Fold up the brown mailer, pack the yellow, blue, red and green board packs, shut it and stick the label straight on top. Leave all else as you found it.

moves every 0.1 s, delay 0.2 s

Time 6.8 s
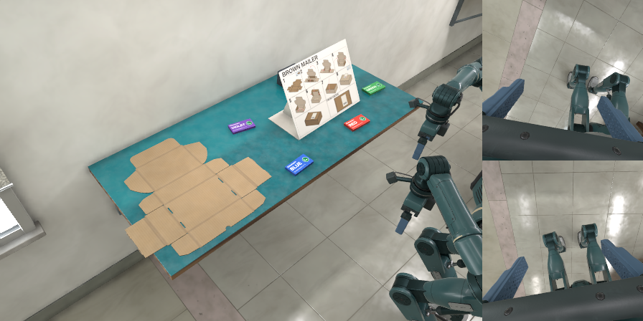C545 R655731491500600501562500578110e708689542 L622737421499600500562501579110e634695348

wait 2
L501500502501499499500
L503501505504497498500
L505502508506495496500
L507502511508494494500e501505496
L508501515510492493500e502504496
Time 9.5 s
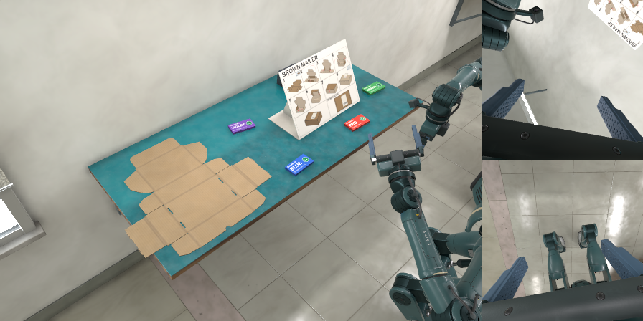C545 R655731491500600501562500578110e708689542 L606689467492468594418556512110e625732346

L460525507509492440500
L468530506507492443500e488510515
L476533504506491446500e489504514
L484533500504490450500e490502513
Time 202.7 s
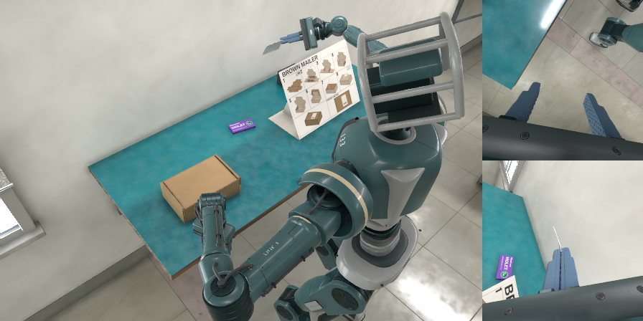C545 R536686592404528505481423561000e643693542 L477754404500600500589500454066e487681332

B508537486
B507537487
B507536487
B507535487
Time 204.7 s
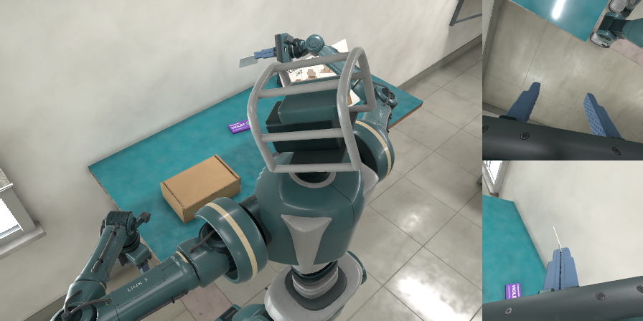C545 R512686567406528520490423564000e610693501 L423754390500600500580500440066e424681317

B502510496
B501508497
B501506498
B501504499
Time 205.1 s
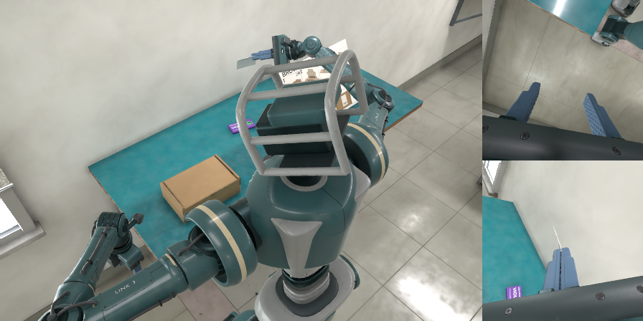C545 R510686565406528521491423564000e608693499 L419754390500600500580500439066e419681317

B501503499
hold
hold
hold
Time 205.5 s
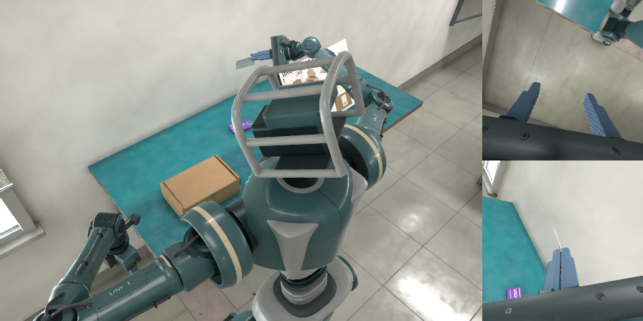C545 R509686565406528521491423564000e607693498 L418754389500600500579500439066e418681317

hold
hold
R493510483501497501500 L506499518500491500460
R487519467502494501500 L513497537500482500460
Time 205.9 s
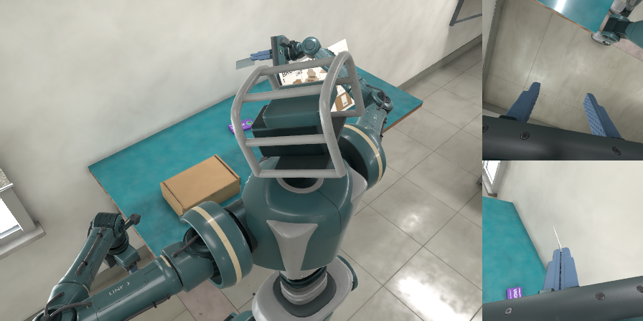C545 R509686564406528521491423564000e607693498 L418754389500600500579500439066e418681317

R484525459503492501500 L516496547500478501460
R484523459503492501500 L516496547500477501460
R484524458503492501500 L516497546500477500460
R484524459503492502500e506508494 L516497546500478500465
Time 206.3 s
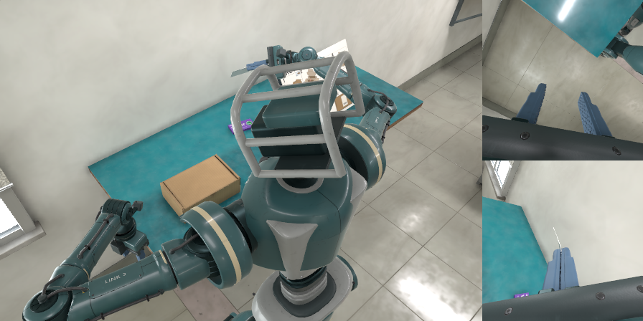C545 R504694552405526514487421560000e611697494 L423753404500600500592500460040e409683334

R484524459503491502500e504508495 L516496546500478500500
R484524459503492501500 L515496546500477501500e494501551
R484524459503492501500 L515496546500477501500e498500552
R484524459503492501500 L516497546500478500500
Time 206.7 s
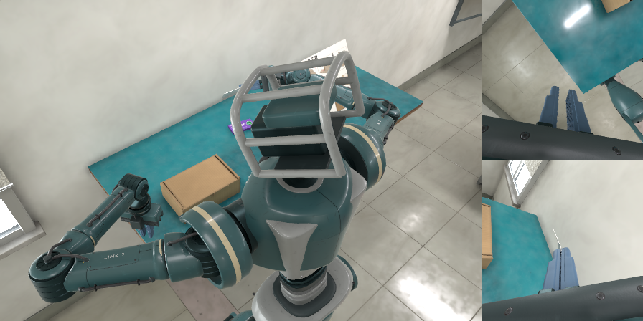C545 R498703537403524506483419556000e613699493 L429751421500600500599500487009e405685351

R484524459503492501500 L516496547501478500500
R484524459503492501500 L516497546501477501500
R484524459503492502500 L516496545501477501500
R484524459503491502500 L516496546501478500500
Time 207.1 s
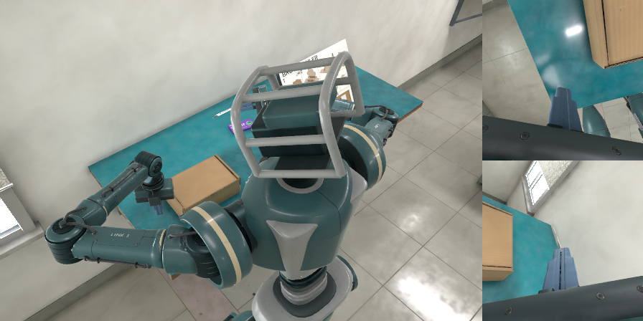C545 R490714517403523495478416549000e612706491 L437750443500600500597500524000e407686378

R484524459503492501500e490515498 L516497546500478500500e517499544
R484524458503492501500e489513499 L515497543500479501500
R484523459503492501500 L510497527501487501500
R485522462502492501500 L503499510501495500500
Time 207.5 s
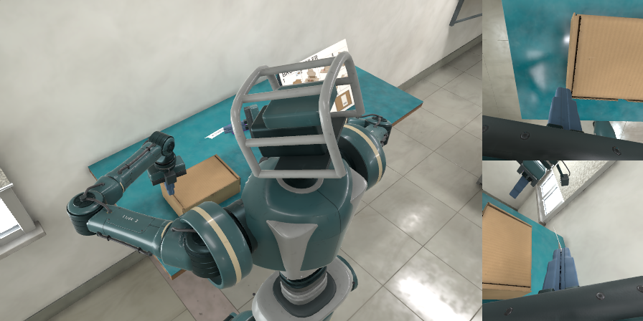C545 R483724500404521484474413542000e608713490 L443748462500600499584500554000e414686396

R490514476
R497506491
hold
hold
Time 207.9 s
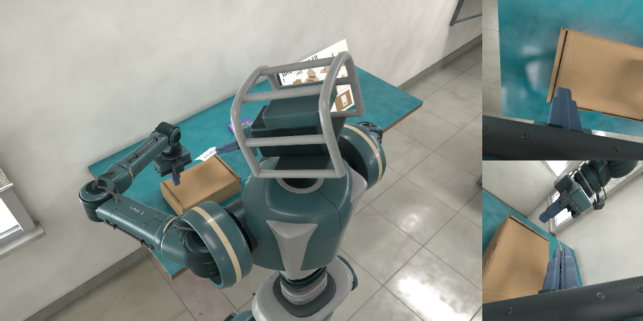C545 R478732488405520477472412538000e605718488 L445748466500600500579500561000e415686398

hold
hold
R492512497499500499500
R485524493497500498500
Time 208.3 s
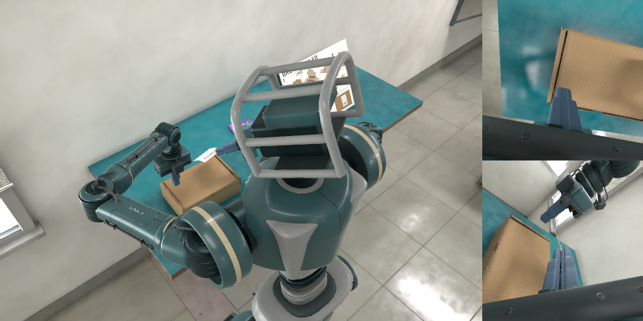C545 R478732488405521477472412538000e605718488 L445748466500600500580500560000e415686398

R485532492496501497500 L500500500
R491533493496501496500
R498527493493501495500e495505499
R504521492490500493500e499497503
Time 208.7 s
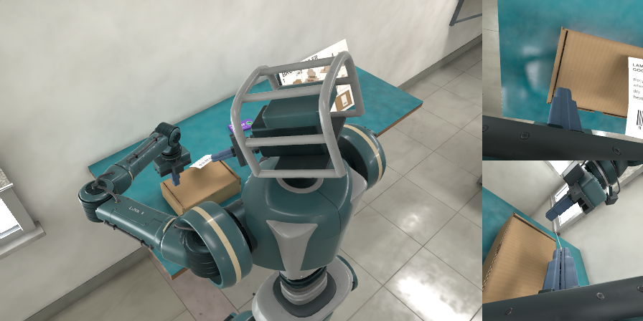C545 R473740486405522476470414541000e600723488 L445748466500600500580500560000e415686398

R506517493489500491500e501494504
R506517493489500491500
R504514495492500493500
R503512497495500496500
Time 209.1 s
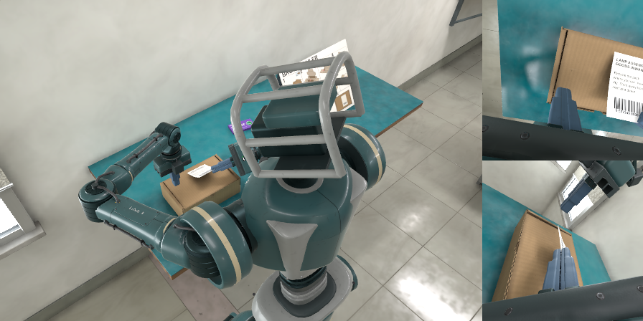C545 R474750482408529473461425553000e599723488 L445747466500600500580500560000e415686398

R502510498496500497500
R502510498496500497500
R501506498
hold
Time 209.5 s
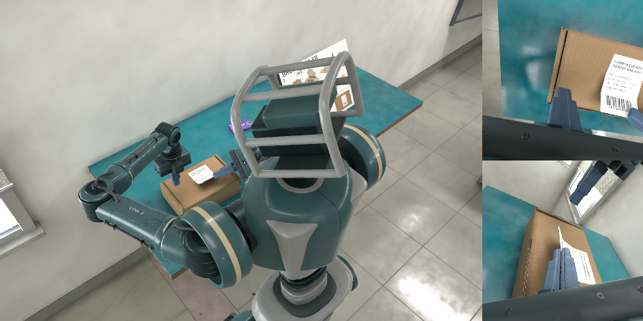C545 R475755481410532471457432559000e598724487 L445748466500600500580500560000e415686398

R500500499
hold
hold
L511504520
L523509539500501500500
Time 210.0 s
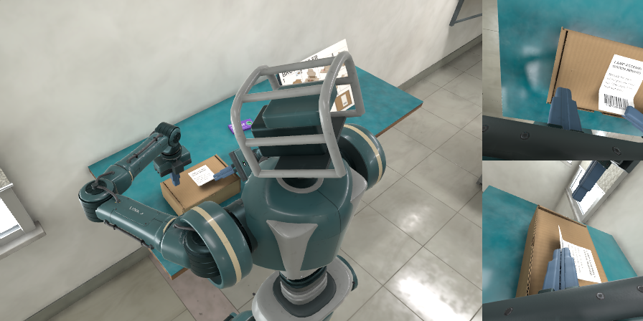C545 R476757481410533470456433560000e598724487 L445748466500600500580500560000e415686398

L530511550
L528513548
L526522541
L523531533501501500500
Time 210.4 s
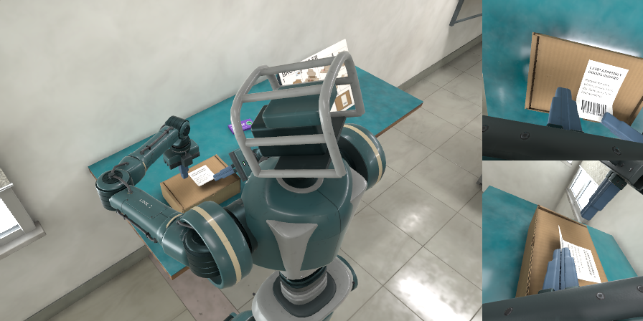C545 R475757480410533470456433560000e598724487 L454751482500600499580500560000e428690415

L515531519e525514516
L506525507e512508507
L500514501e503505501
R500500500500500500514 L499508500
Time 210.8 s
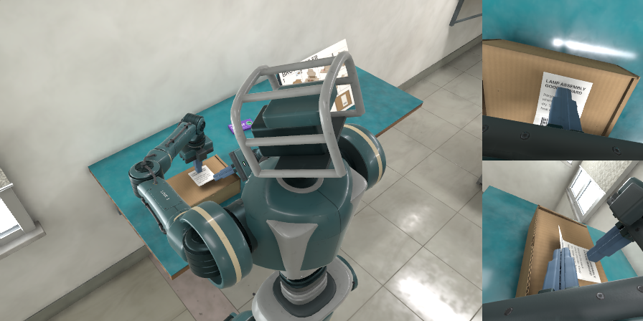C545 R475757480410533470456433560000e598724487 L461762493500600499581500559000e439695423

R500500500
R500499501
hold
R503499502
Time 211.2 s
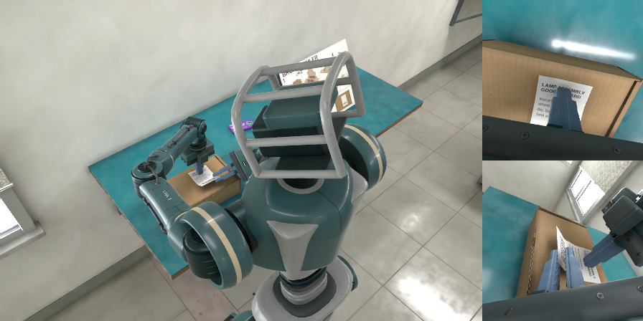C545 R476756480410533470456433560014e598724487 L461763493500600500581500559000e439695423

R517492507
R533486513499501499540
R542484519495505493540e537467502
R542485521490509487540e534455507 L500506500
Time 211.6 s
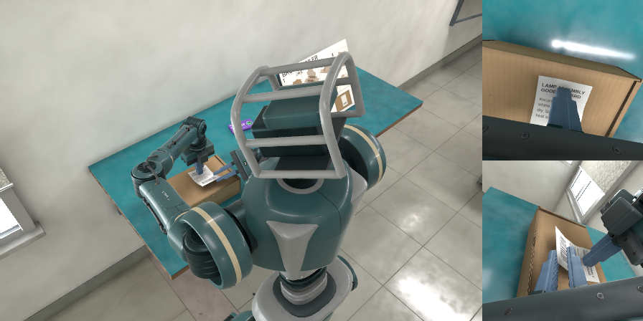C545 R480754482410533471456433560014e605721487 L461763493500600501581499559000e439695423

R540486523488512484535 L500499500
R540487523487513483500 L501491498
R541486522487512483500 L508488489
R542486521487512483500 L515491480
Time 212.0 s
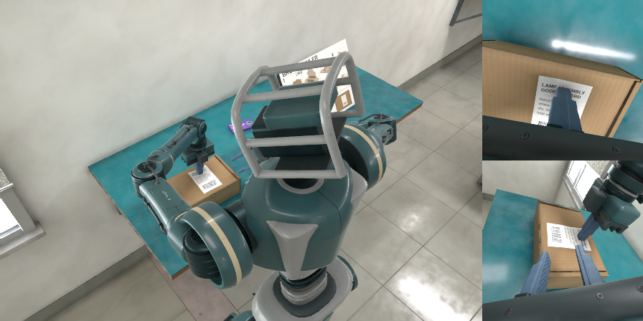C545 R498748491414545478455450574047e618702488 L461763493500600500581500559000e438694422

R541486522488512483500 L514500480
R541487523488512483500 L509506487
R541487522488512484500 L504513494
R538487521488512485500 L502516498
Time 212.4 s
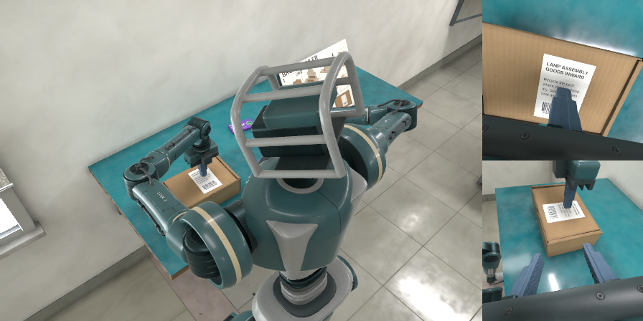C545 R515742500423562482460476588060e627688484 L466760486500600500581500559000e434694419

R524492513492508490500 L500512500
R509498505 L500507500
R501501502500500499500
R499501501 L500506500
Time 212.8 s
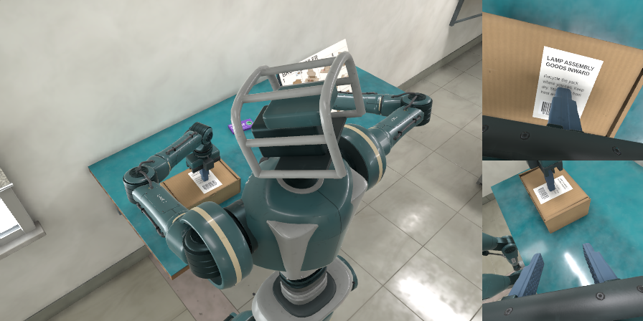C545 R528737506432572483471495595060e630682482 L467763485500600501581500559000e434696419

L500498500
L501490498e497491500
L508487489500500500500
L515491480
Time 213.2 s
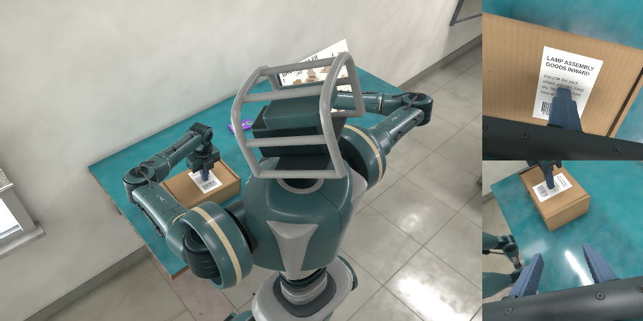C545 R528738506433572483470494595060e630683482 L467763485500600500581500559000e434695419

L514500480
L509506487
L505513494
L502517498
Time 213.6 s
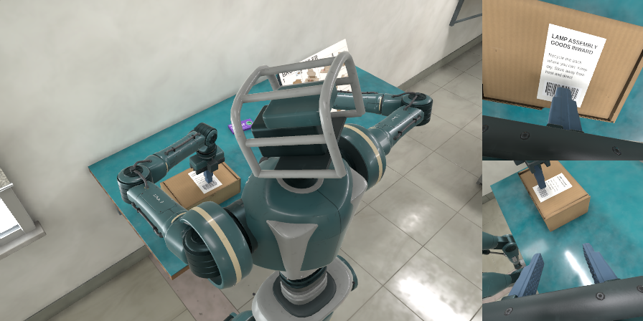C545 R528737506433572483470494595060e630682482 L472760478500600500581500559000e431694416

L500512500
hold
hold
hold
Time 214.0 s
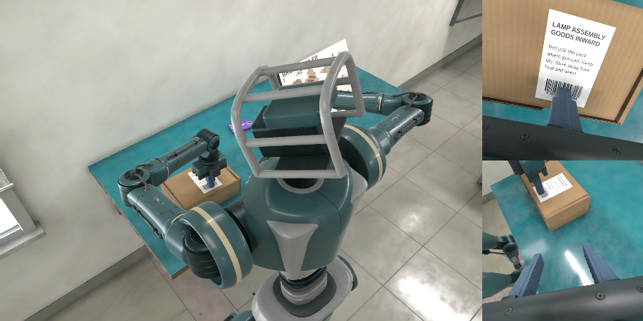C545 R528737506433572483470494595060e630682482 L473764478500600501581500559000e431696416

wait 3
R499501502
hold
hold
R500500501
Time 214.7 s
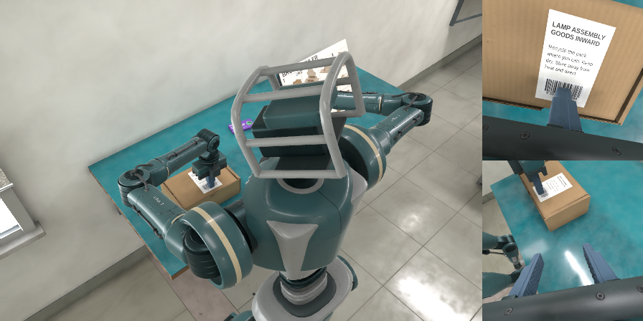C545 R528738506433572483470494595060e630683482 L473764478500600501581500559000e431696416

hold
L500505500
L500497500
L500489500499500500540
L499487501
L500492500
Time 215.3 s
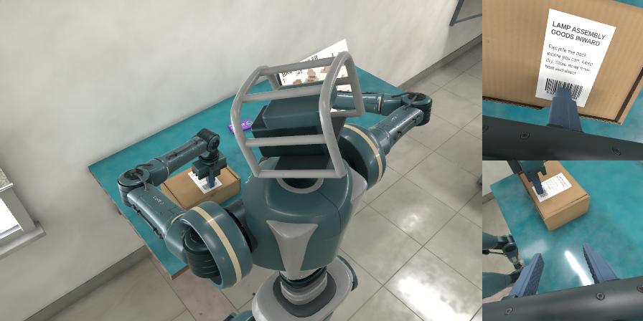C545 R528738507433572483470494595060e630683482 L473762478500600500581500559000e431695416

L500497500
hold
L500502500
L500506500
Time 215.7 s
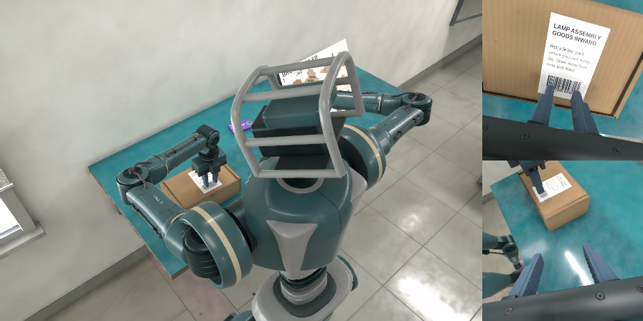C545 R528738507433572483470494595060e630683482 L473760478500600500580500559036e431694417

L500514500
L500517500
L500513500
hold
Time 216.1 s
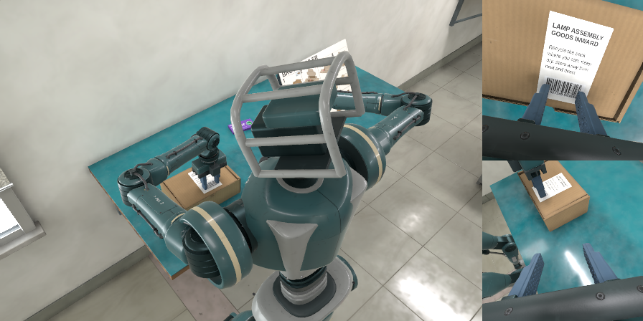C545 R528738506433572483470494595060e630683482 L473764478500600500581500559039e432696416

hold
L500506500
L500498500e499495500
L498489501e499490502
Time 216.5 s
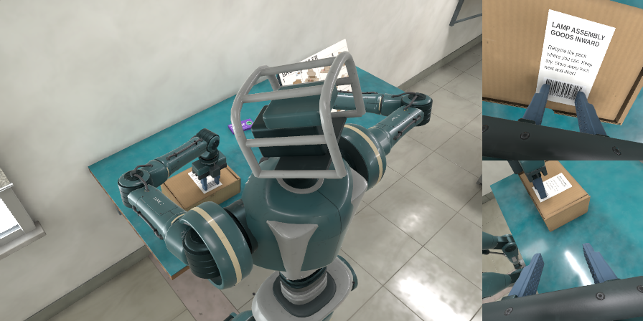C545 R528738506433572483470494595060e630683482 L473764478500600501581499559040e431696416

L492486511
L485490520
L486499519
L491506513
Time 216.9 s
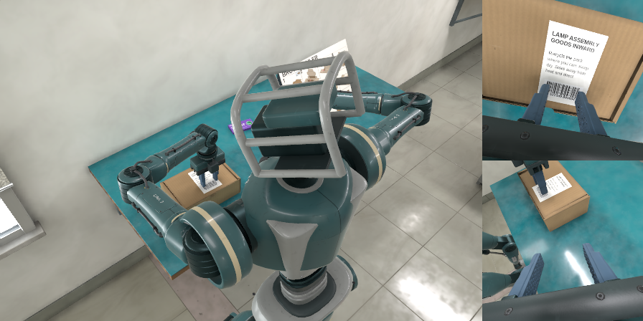C545 R528738506433572483470494595060e630683482 L469760482500600500580500559040e432693418

L496513506
L499517502
L500512500
hold
